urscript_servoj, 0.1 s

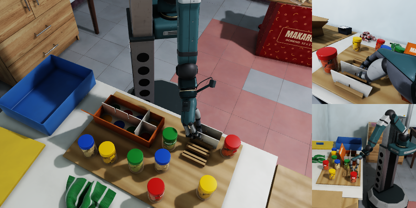R joints 93 40 112 -23 43, 60 -619 841, 39 -37 -85, -59 -81 8, 7, tips 15 36 124, 21 57 125, 4 58 125. Torso joints 578. Base. Camera -161 -1074 1632, 8 61 -79, 99 -13 0
servoj([1.6252, 0.6992, 1.9556, -0.4047, 0.7456])
rq_move(238)
set_thumb([0.015, 0.036, 0.124])
set_index([0.021, 0.057, 0.125])
set_middle([0.004, 0.058, 0.125])
set_torso([0.578])
set_base([0.000, 0.000, 0.0000])

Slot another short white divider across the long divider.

servoj([1.6250, 0.7020, 1.9531, -0.4052, 0.7459])
rq_move(255)
set_thumb([0.015, 0.040, 0.124])
set_index([0.021, 0.053, 0.125])
set_middle([0.004, 0.054, 0.125])
set_base([0.000, 0.000, -0.0002])
